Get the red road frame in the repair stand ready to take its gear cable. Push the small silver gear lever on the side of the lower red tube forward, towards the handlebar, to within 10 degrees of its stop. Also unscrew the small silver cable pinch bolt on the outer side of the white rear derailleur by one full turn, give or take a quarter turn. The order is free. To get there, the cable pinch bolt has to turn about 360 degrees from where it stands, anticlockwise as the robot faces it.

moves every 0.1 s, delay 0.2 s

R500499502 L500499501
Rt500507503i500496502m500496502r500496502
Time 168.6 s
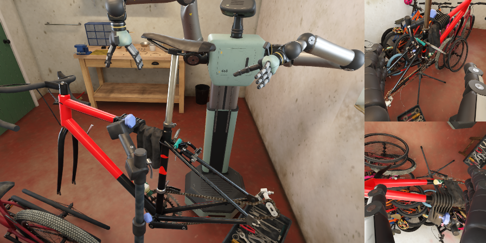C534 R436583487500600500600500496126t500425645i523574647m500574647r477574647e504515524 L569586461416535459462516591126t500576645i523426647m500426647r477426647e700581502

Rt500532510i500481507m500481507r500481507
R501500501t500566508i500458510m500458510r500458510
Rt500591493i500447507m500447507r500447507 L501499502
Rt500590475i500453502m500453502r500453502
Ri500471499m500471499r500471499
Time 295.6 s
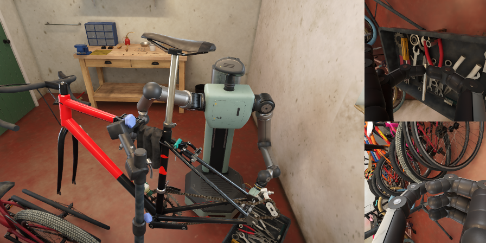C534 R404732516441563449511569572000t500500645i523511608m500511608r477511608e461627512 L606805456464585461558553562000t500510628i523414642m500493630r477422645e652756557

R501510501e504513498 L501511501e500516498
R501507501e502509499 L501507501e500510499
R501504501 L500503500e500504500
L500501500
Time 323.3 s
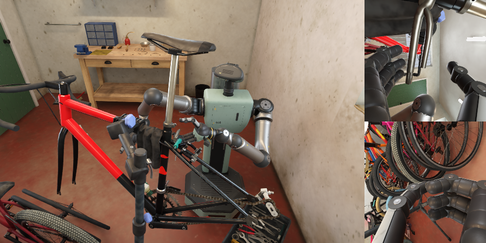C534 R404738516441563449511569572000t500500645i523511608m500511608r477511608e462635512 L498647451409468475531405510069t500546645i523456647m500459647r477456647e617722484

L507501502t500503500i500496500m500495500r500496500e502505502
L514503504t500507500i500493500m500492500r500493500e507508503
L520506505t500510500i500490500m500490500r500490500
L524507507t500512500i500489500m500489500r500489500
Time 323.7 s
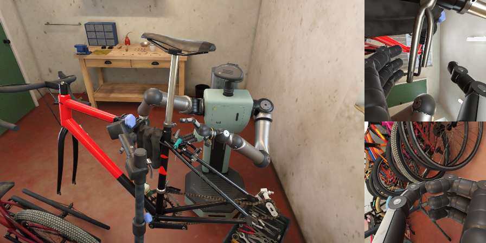C534 R404739516441563449511569572000t500500645i523511608m500511608r477511608e462635512 L499648451409468475531405509075t500547645i523454647m500454647r477454647e618723484

L525508508t500512500i500488500m500489500r500488500
L525507508t500512500i500488500m500489500r500488500
L524507509t500512500i500489500m500489500r500489500
L524508511t500510500i500489500m500491500r500489500
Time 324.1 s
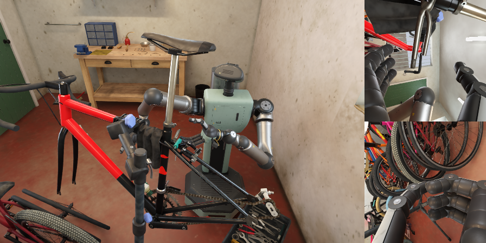C534 R404738516441563449511569572000t500500645i523511608m500511608r477511608e462635512 L509651453409468475531405509101t500560646i523440647m500441647r477440647e625728486

L523508513t500511499i500491500m500492500r500491500
L523508514t500507499m500494500
L522508514e517513511
L521507515e516512512
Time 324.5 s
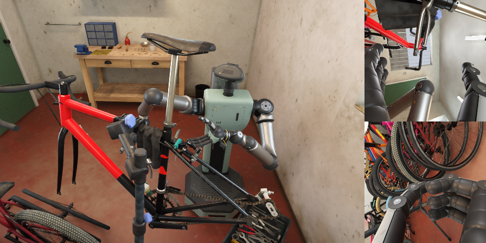C534 R404738516441563449511569572000t500500645i523511608m500511608r477511608e462635512 L519655458409468475531405509126t500573645i523426647m500428647r477426647e635733489

L521508516e517511512
L521508517
L520508517
L519507517
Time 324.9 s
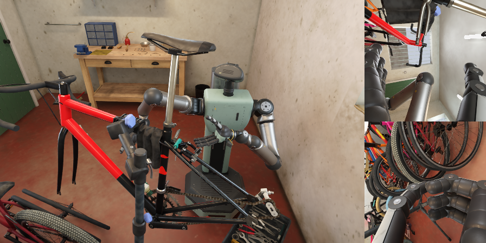C534 R404739516441563449511569572000t500500645i523511608m500511608r477511608e462635512 L528659464409468475531405509126t500576645i523426647m500426647r477426647e642738494

L516506514
L512504510
L506501506
hold
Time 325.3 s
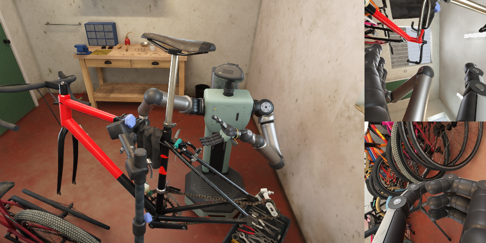C534 R404738516441563449511569572000t500500645i523511608m500511608r477511608e462635512 L535662471409468475531405509126t500576645i523426647m500426647r477426647e650742499

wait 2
Ri500501501m500500501r500501501
Rt500490504i500504511m500503511r500504511
Rt500465508i500520531m500520531r500520531
Rt500447506i500546537m500546537r500546537
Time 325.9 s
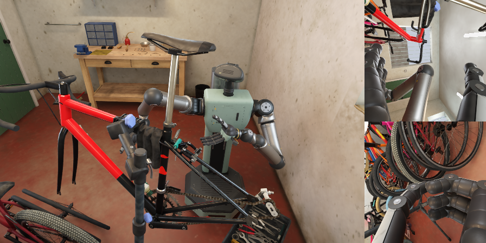C534 R404739516441563449511569572000t500500645i523511608m500511608r477511608e462635512 L536662471409468475531405509126t500576645i523426647m500426647r477426647e651742500

Rt500439497i500555524m500555524r500555524
Rt500454493i500538508m500538508r500538508
Rt500470492i500517500r500517500
Ri500509499m500508499r500509499
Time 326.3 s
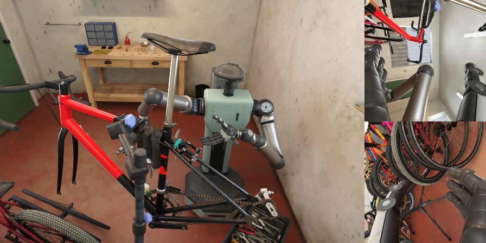C534 R404738516441563449511569572081t500454653i523553648m500553648r477553648e462635512 L536662471409468475531405509126t500576645i523426647m500426647r477426647e651742500

Ri500505499m500505499r500505499
hold
hold
hold
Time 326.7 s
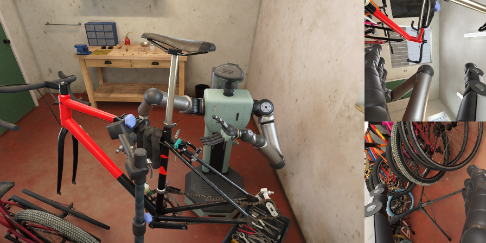C534 R404738516441563449511569572126t500426646i523573647m500573647r477573647e462635512 L536662471409468475531405509126t500576645i523426647m500426647r477426647e651742500

hold
hold
hold
hold
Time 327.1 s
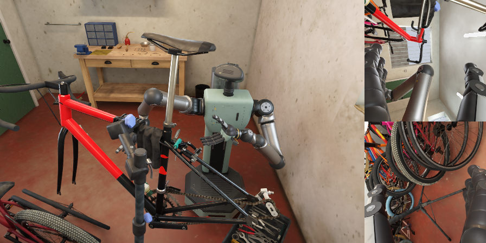C534 R404738516441563449511569572126t500424645i523574647m500574647r477574647e462635512 L536662471409468475531405509126t500576645i523426647m500426647r477426647e651742500

hold
hold
hold
hold
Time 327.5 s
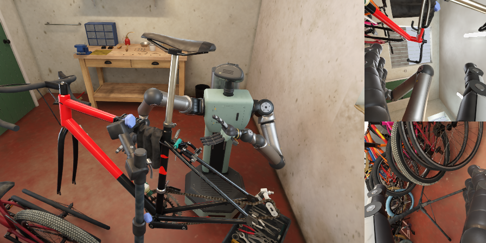C534 R404738516441563449511569572126t500424645i523574647m500574647r477574647e462635512 L536662471409468475531405509126t500576645i523426647m500426647r477426647e651742500

done
